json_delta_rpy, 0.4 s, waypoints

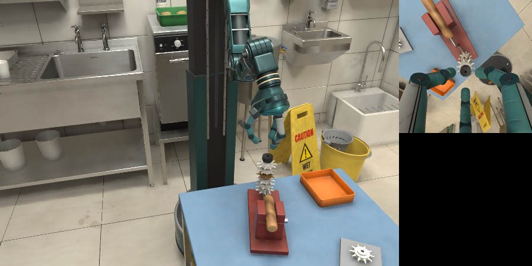R 605 -161 1100, 0 1 -100, -100 -2 0, 41, tips 0 -29 153, 25 14 152, -25 14 152. Base. Camera 1274 -640 1591, -80 33 -50, 39 92 -2

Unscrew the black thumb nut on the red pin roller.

{"arm": {"position": {"x": -6.2, "y": 10.0, "z": 4.8}, "rotation": {"roll": -0.5, "pitch": -0.2, "yaw": 0.0}, "thumb": {"thumb_x": 0.0, "thumb_y": -0.6, "thumb_z": -0.8}, "index": {"index_x": 0.3, "index_y": 0.2, "index_z": 0.1}, "middle": {"middle_x": -0.3, "middle_y": 0.2, "middle_z": 0.1}}, "base": {"forward": -0.2, "left": 0.0, "turn_left": 0.0}}
